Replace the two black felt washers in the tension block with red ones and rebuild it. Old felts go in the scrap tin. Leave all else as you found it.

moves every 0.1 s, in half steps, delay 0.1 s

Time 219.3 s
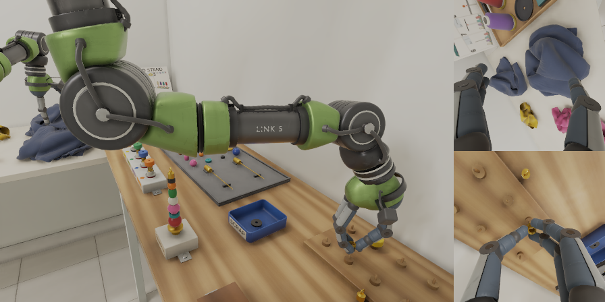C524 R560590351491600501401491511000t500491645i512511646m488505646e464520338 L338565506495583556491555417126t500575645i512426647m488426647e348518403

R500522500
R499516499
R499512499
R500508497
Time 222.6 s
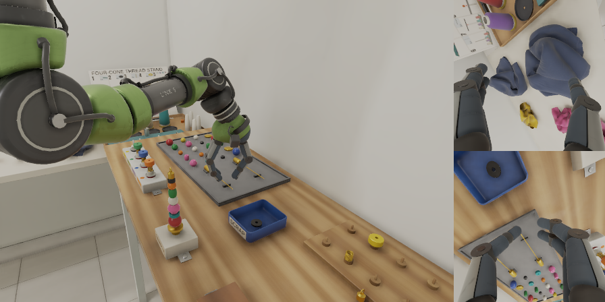C524 R496580406492600498403492479025t500478646i512521646m488520646e447520326 L338565506495583556491555417126t500575645i512426647m488426647e348518403

R398488586501486501500
R399488589501484501500
R397490588500484503500
R397488588500486503500
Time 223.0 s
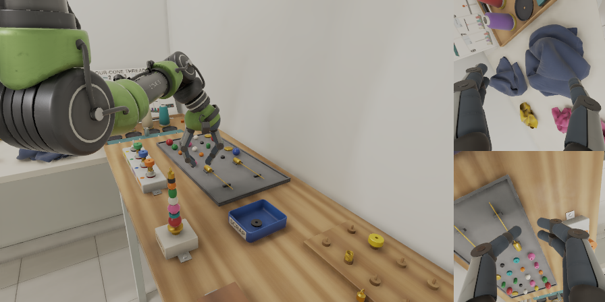C524 R478578421492600497405492471025t500478646i512521646m488520646e451521334 L338565506495583556491555417126t500575645i512426647m488426647e348518403

R398488586500486503500
R398488586501486501500
R398490586501484501500
R398492586501486501500
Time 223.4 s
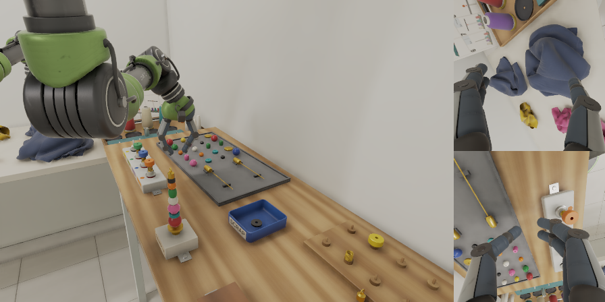C524 R460576436492600496408492462025t500478646i512521646m488520646e451520347 L338565506495583556491555417126t500575645i512426647m488426647e348518403

R398492586501486501500
R398492586501486501500
R398492586500484503500
R400494585500484503500
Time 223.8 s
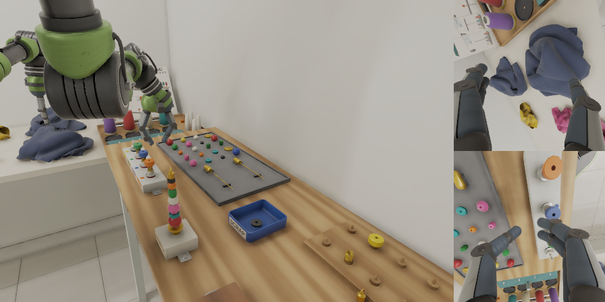C524 R442575452493600496411492454025t500478646i512521646m488520646e446517363 L338565506495583556491555417126t500575645i512426647m488426647e348518403

R401496583501486501500
R406502577501488501500
R424522561501490501500
R448542542501492501500
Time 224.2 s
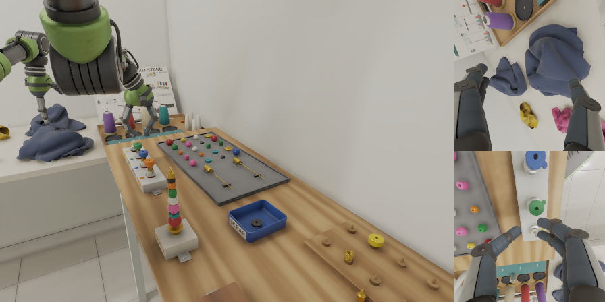C524 R425575467492600495416491447025t500478646i512521646m488520646e438509379 L338565506495583556491555417126t500575645i512426647m488426647e348518403

R474562520
R490568505
R500558497
R503538497
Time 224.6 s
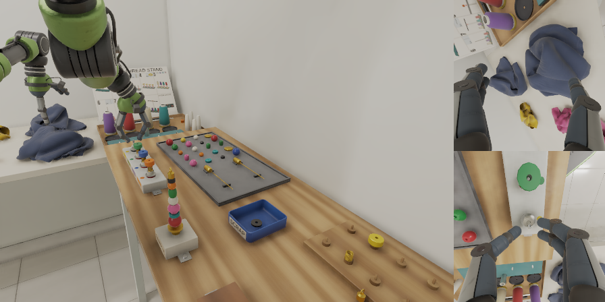C524 R420586471492600495417491445025t500478646i512521646m488520646e435506384 L338565506495583556491555417126t500575645i512426647m488426647e348518403

R501518499
hold
R500500497
hold
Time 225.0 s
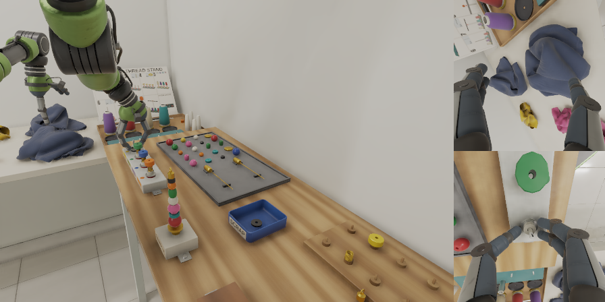C524 R420590471492600495417491445025t500478646i512521646m488520646e435505385 L338565506495583556491555417126t500575645i512426647m488426647e348518403

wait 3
R503498497
R504498496
hold
hold
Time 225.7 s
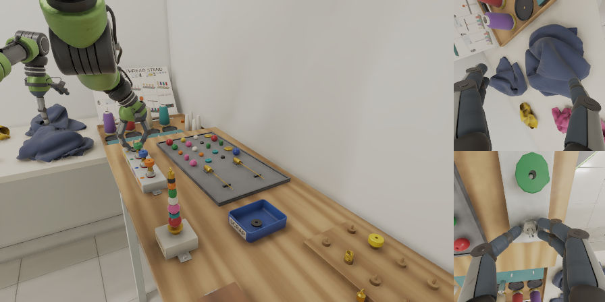C524 R420590471492600495417491445025t500478646i512521646m488520646e435505385 L338565506495583556491555417126t500575645i512426647m488426647e348518403

hold
Rt500504500i500496500m500496500
Rt500505500m500495500
Rt500505500i500496500m500495500
Rt500505500i500496500m500495500
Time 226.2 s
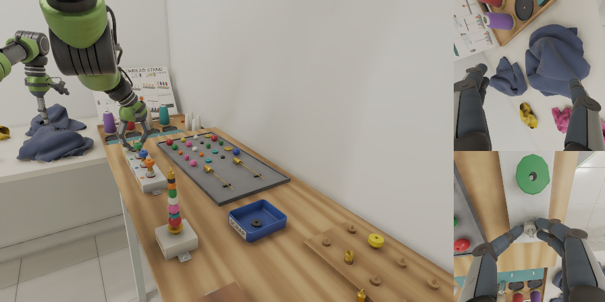C524 R420590470492600495417491445019t500482646i512518646m488517647e435505385 L338565506495583556491555417126t500575645i512426647m488426647e348518403

Rt500504500i500496500m500496500
Ri500496500
Rt500504498i500499499m500498499
Rt500507497i500497499m500495498
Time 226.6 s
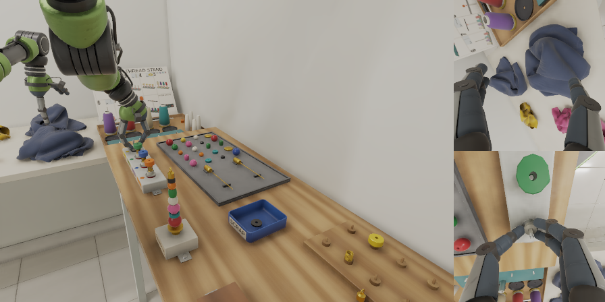C524 R420589471492600495417491445014t500484646i512515647m488514647e435505385 L338565506495583556491555417126t500575645i512426647m488426647e348518403

R500498497t500508496i500496498m500494497
R500492497t500506497m500496498
R500484497t500506498m500495499
R500470497t500507498i500496499m500495499
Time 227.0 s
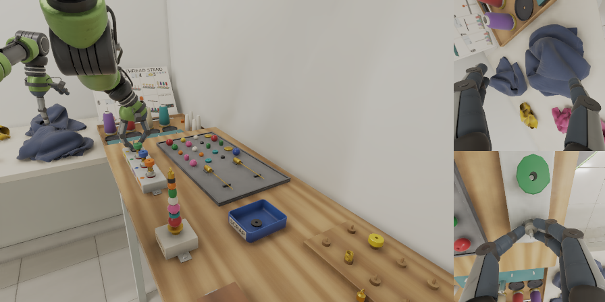C524 R420589471492600495417491445011t500485645i512514646m488513646e435506384 L338565506495583556491555417126t500575645i512426647m488426647e348518403

R500456497t500506498i500497499
R500438497
R504428496
R518432486500502500500
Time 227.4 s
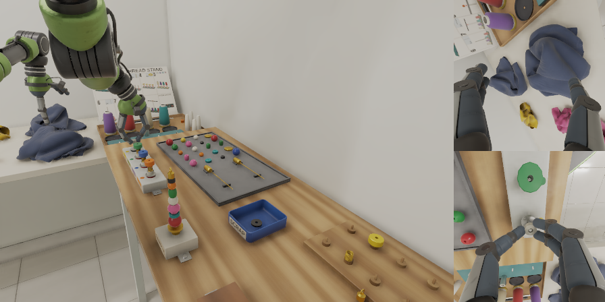C524 R420581471492600496417491445011t500486645i512514646m488513647e436507382 L338565506495583556491555417126t500575645i512426647m488426647e348518403

R537448474499504499500
R566470457500508500500t500507498i500495499m500494498
R589488440500510500500t500508497i500494498m500493497
R608500428500512500500t500509497
